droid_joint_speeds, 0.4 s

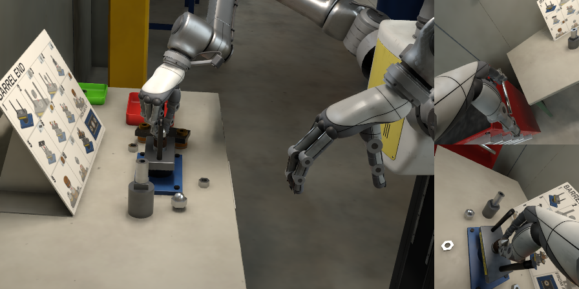R joints 101 56 -101 119 68 -38 53, 623 -38 117, 0 -1 -100, 70 72 0, 8, tips 16 34 134, 19 66 136, 7 49 68, -11 47 60. L joints -8 87 54 123 95 -98 30, 417 531 319, 0 0 -100, -100 0 0, 104, tips 9 10 133, 25 -112 135, 7 -113 135, -11 -113 131. Torso joints 590. Base. Camera 725 1292 750, -16 -88 -44, -99 13 8

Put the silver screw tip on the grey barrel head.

[0.07, 0.00, -0.02, -0.10, 0.52, 0.16, -0.73, 1.00, 0.000, 0.000, 0.000, 0.000, 0.000, 0.000, 0.000, 0.000, 0.000, 0.000, 0.000, 0.000, 0.00, 0.00, 0.00, 0.00, 0.00, 0.00, 0.00, 0.00, 0.000, 0.000, 0.000, 0.000, 0.000, 0.000, 0.000, 0.000, 0.000, 0.000, 0.000, 0.000, 0.000, 0.000, 0.000, 0.000]
